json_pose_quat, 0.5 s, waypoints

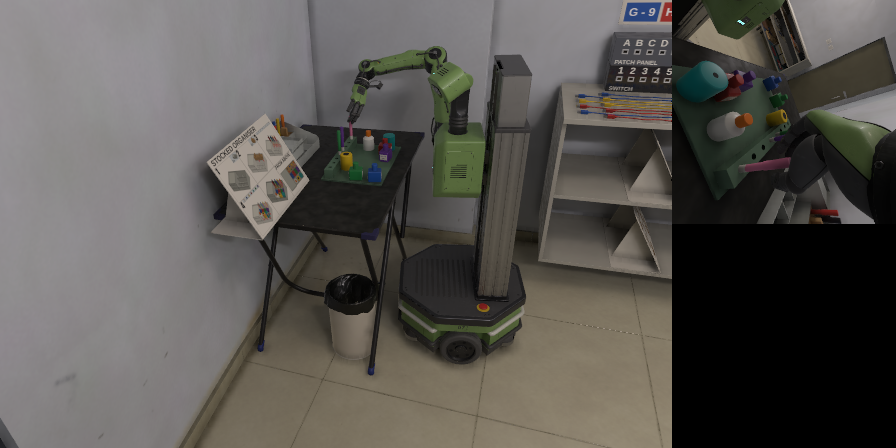R 468 -300 834, 47 17 -86, -18 98 9, 29, tips 15 24 124, 23 68 125, 6 69 125, -10 41 66. Base. Camera 183 1777 1628, 15 -83 -53, -99 -14 -6
{"arm": {"position": [0.468, -0.300, 0.834], "rotation": [0.252, -0.078, 0.962, 0.070], "gripper": 0.029, "thumb": [0.015, 0.024, 0.124], "index": [0.023, 0.068, 0.125], "middle": [0.006, 0.069, 0.125], "ring": [-0.010, 0.041, 0.066]}, "base": [0.000, 0.000, 0.000]}

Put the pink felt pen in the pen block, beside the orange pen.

{"arm": {"gripper": 0.015, "thumb": [0.015, 0.032, 0.124], "index": [0.023, 0.061, 0.125], "middle": [0.006, 0.060, 0.125]}}
